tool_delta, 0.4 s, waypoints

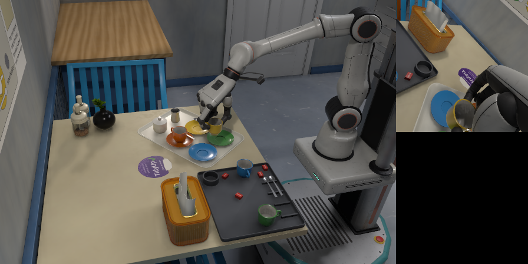R 85 797 1192, -1 100 0, -81 -1 -59, 30, tips 22 31 160, 23 101 160, 9 64 89, -15 61 79, -31 60 72. Base. Camera 1655, 2 57 82, 100 -3 0

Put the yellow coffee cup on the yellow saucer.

R422487504500500452485t502517496i502485495m500499500r500500500l501500500
